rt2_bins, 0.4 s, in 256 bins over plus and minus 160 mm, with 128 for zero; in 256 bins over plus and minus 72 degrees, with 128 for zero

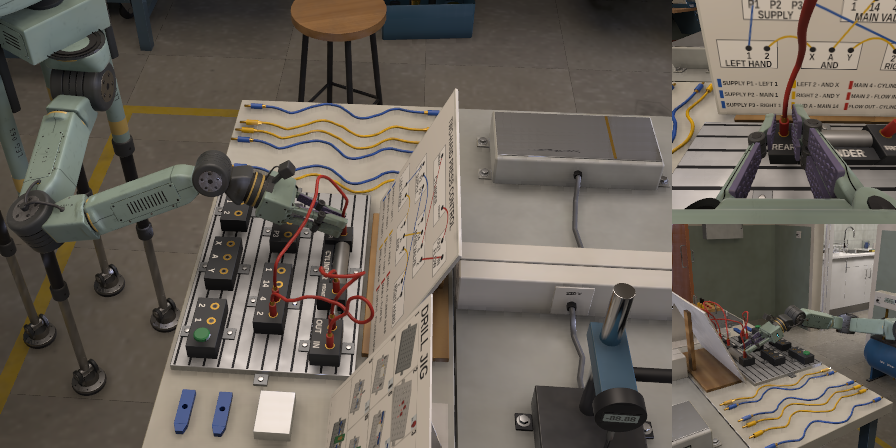R 879 60 79, 76 51 -41, 57 -82 1, 20. Base. Camera 1672 -865 1199, -48 56 -68, 77 64 -2

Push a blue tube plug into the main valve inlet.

0 85 107 156 118 141 127 213 128 128 128
